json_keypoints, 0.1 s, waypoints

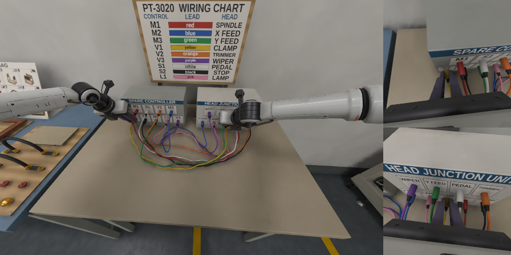R 634 -142 56, 64 5 -77, -1 -100 -7, 14. L 638 336 55, 50 -12 -86, -1 -99 14, 14. Base. Head 3 44. Camera 153 5 487, 72 4 -69, 5 -100 0
{"right": {"points": [556.8, -147.9, 147.4, 633.9, -124.6, 56.9, 633.7, -158.8, 54.4]}, "left": {"points": [578.1, 350.5, 157.7, 637.5, 318.9, 56.9, 637.8, 352.6, 52.2]}, "base": [0.0, 0.0, 0.000], "head": [0.054, 0.768]}

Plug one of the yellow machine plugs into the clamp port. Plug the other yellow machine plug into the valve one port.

{"right": {"points": [555.3, -148.1, 147.7, 632.4, -120.7, 57.4, 632.1, -162.8, 54.2]}, "left": {"points": [577.2, 350.1, 158.0, 637.0, 314.9, 57.9, 637.2, 356.6, 52.2]}, "base": [0.2, -0.1, 0.000], "head": [0.048, 0.766]}
